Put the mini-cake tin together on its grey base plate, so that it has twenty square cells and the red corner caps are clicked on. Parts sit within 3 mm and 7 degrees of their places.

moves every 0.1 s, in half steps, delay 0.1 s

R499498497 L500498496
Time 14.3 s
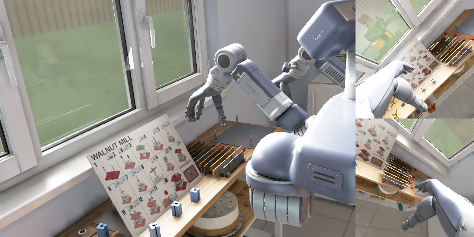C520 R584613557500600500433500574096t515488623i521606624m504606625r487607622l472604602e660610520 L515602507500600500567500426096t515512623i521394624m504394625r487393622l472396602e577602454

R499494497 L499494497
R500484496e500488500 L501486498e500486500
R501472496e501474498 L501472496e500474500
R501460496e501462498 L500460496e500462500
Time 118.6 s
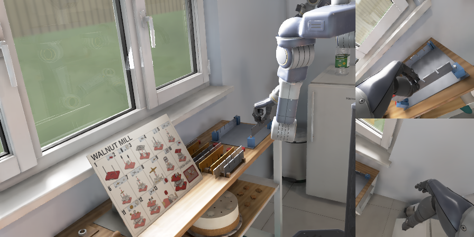C520 R646578716500600500435500576096t515488623i521606624m504606625r487607622l472604602e721575677 L587661648486599504581514443000t515460624i524447625m506447626r490458556l478458551e589639560

L499500497501502498500
L496500499
L496500499502502501500
hold
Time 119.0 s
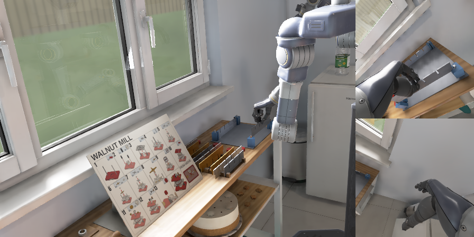C520 R646578716500600500435500576096t515488623i521606624m504606625r487607622l472604602e721575677 L587662649487599505581513442000t515460624i524447625m506447626r490458556l478458551e590639560

L502498494503500499500
hold
hold
L499500497
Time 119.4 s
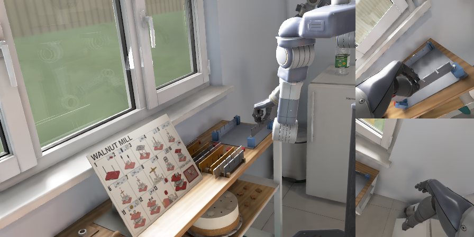C520 R646578716500600500435500576096t515488623i521606624m504606625r487607622l472604602e721575677 L587662648487599506581514442000t515460624i524447625m506447626r490458556l478458551e590639558

hold
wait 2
L501502498
L499510497
L500520496t502490497i499504499m499506497r500499499
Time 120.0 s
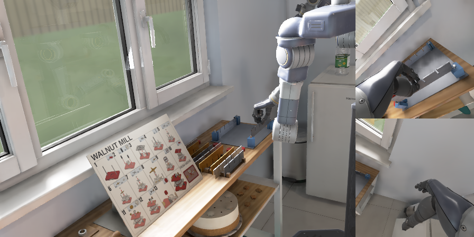C520 R646578716500600500435500576096t515488623i521606624m504606625r487607622l472604602e721575677 L587662648487599506581514442000t515460624i524447625m506447626r490458556l478458551e590639558

L500526496
L499530497
L499530497
L499522497
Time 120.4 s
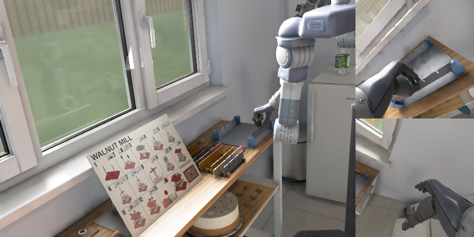C520 R646578716500600500435500576096t515488623i521606624m504606625r487607622l472604602e721575677 L587668648487599506580514442000t515460624i524447626m506447626r490457556l478458551e591639556

L499512497
hold
hold
hold
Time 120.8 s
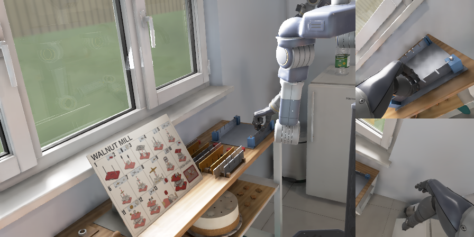C520 R646578716500600500435500576096t515488623i521606624m504606625r487607622l472604602e721575677 L587672648487599506581514442000t515460624i524447626m506447626r490457556l478458551e591639555

L501500498t500495498i500502499m500503498
Lt501500500i500501500m500501500
Lt500502500i500498500m500498500
Lt500503500i500497500m500497500
Lt500503500i500496500m500496500
Li500497500
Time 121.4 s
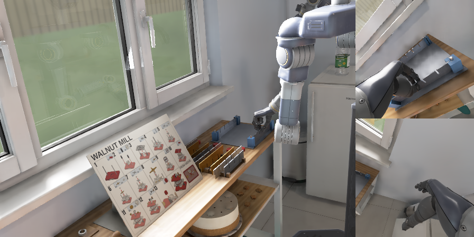C520 R646578716500600500435500576096t515488623i521606624m504606625r487607622l472604602e721575677 L587672648487599506581514442003t515463624i524445626m506445626r490457556l478458551e591639555

Lt500501500i500497500m500498500r500500503l501502503
Li500499500r500501503l500501503
Lr500502507l500501504
Lr500501504l500501502
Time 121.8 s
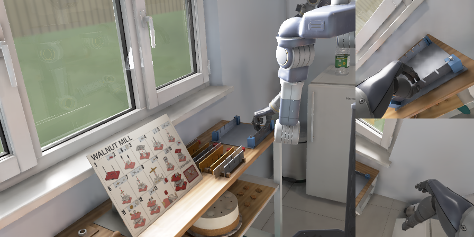C520 R646578716500600500435500576096t515488623i521606624m504606625r487607622l472604602e721575677 L587672648487599506581514442008t515465624i524442626m506442626r490458558l478459553e591639555

Lm501500500l501503504
Lr500500502l501502503
Lr500500502l501501503
L500494496r500500502
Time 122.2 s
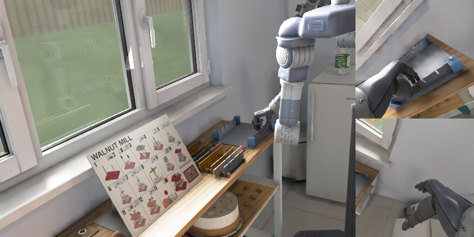C520 R646578716500600500435500576096t515488623i521606624m504606625r487607622l472604602e721575677 L587672648487599506581514442008t515464624i524442626m506442625r490459562l478462557e591639555

L500484496r500500502
L499470497r500500502l500499501
L499456497
L490458492r500501501
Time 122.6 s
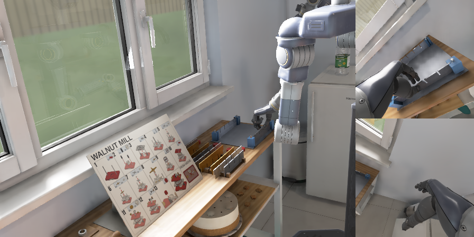C520 R646578716500600500435500576096t515488623i521606624m504606625r487607622l472604602e721575677 L587668648487599506581514442008t515464624i524442626m507442625r490459565l479461559e591639556

L473470481
L454484465
L434494450502500501500
L421498443
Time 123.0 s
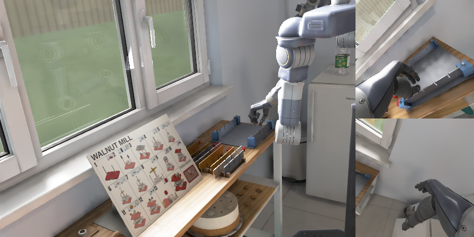C520 R646578716500600500435500576096t515488623i521606624m504606625r487607622l472604602e721575677 L581661644488599506580514442008t515464624i524442626m507442625r490460566l478461559e592640552

L418500440
L416500439502500501500
L416500439
L416500439
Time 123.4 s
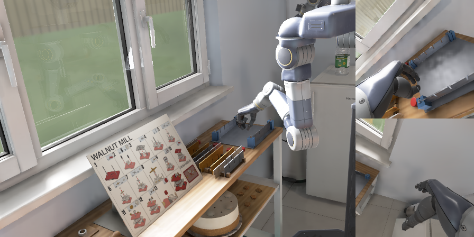C520 R646578716500600500435500576096t515488623i521606624m504606625r487607622l472604602e721575677 L563661632488599507580514442008t515464624i524442626m507442625r490460566l478461559e601639538

L416500441
L416500441501500503500
L416498439503500503500
L416498439
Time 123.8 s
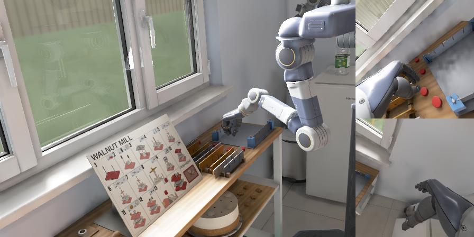C520 R646578716500600500435500576096t515488623i521606624m504606625r487607622l472604602e721575677 L544662619487599508580515442008t515464624i524442626m507442625r490460566l478461559e609637534

L418500440
L418500440502500501500
L416500439
L419500443
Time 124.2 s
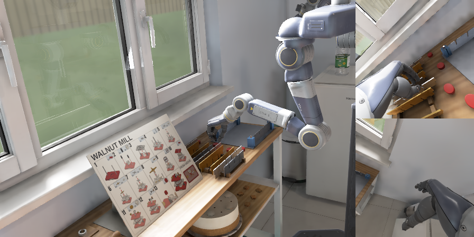C520 R646578716500600500435500576096t515488623i521606624m504606625r487607622l472604602e721575677 L526661606486599509580516443008t515464624i524442626m507442625r490460566l478461559e610638538

L426500447
L441508458
L464520471
L484520485502498501500
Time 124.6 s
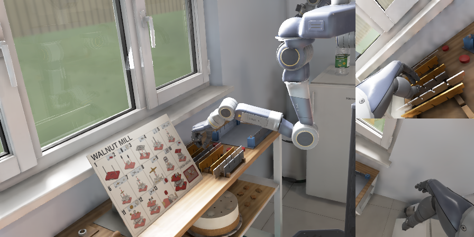C520 R646578716500600500435500576096t515488623i521606624m504606625r487607622l472604602e721575677 L510662595487599510580517443008t515464624i524442626m507442625r490460566l478461559e604639545

L496508494
L499500497499500502500
hold
hold
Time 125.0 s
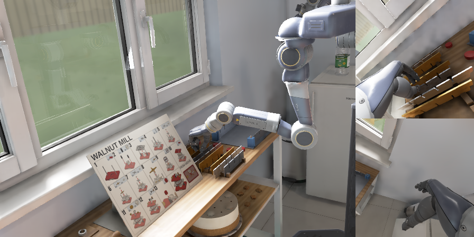C520 R646578716500600500435500576096t515488623i521606624m504606625r487607622l472604602e721575677 L507665593486599510580517443008t515464624i524442626m507442625r490460566l478461559e604639546

L501508498
L501518498
L503524499
L501524498
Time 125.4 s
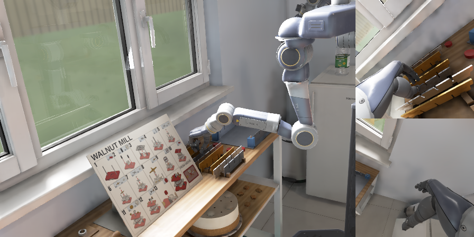C520 R646578716500600500435500576096t515488623i521606624m504606625r487607622l472604602e721575677 L507667593486598510580517443008t515464624i524442626m507442625r490460566l478461559e604639545

L501518498
L501512498
L501506498
hold
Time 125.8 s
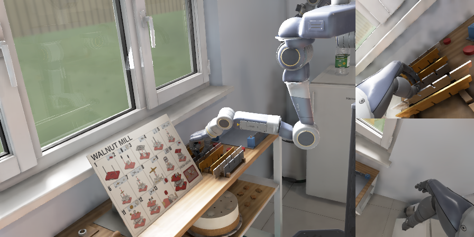C520 R646578716500600500435500576096t515488623i521606624m504606625r487607622l472604602e721575677 L507671593486599510580517443008t515464624i524442626m507442625r490460566l478461559e605639545

hold
Lt500496500i500506500m500505500
Lt500495500
Lt500495500i500507499m500506500
Lt500498500i499503499m500502500
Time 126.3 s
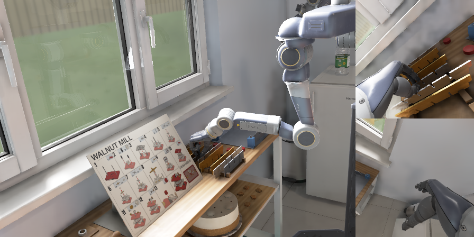C520 R646578716500600500435500576096t515488623i521606624m504606625r487607622l472604602e721575677 L507671593486598510580517443002t515462625i524445626m507445626r490460566l478461559e605639545

Lt501495498i499504498m499502498
Lt501490496i498505498m499504497r500500497l500500498
Ll501500497
Lr500500497
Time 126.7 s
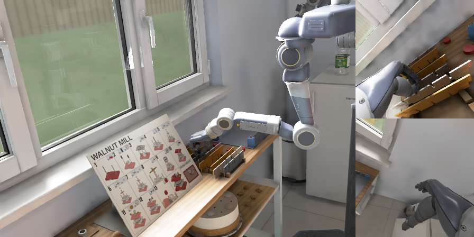C520 R646578716500600500435500576096t515488623i521606624m504606625r487607622l472604602e721575677 L507671593486599510580517443000t515461624i524447625m506447625r490460565l478461559e605639545

Li499505498r500500497l501499498
Lt501491497r500500497l501499498
Ll500500498
L501498498r500500497l500500498
L501490498
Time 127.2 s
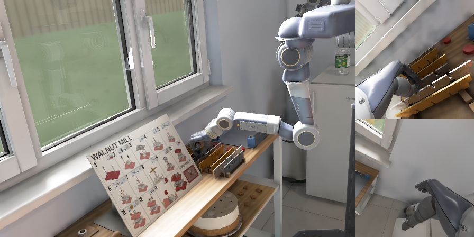C520 R646578716500600500435500576096t515488623i521606624m504606625r487607622l472604602e721575677 L507671593486598510580517443000t515461624i524447625m506447625r490460560l479460555e605639545

L501478498r500499497l500499498
L499460497
L499446497
L501444498r500499499l500499498
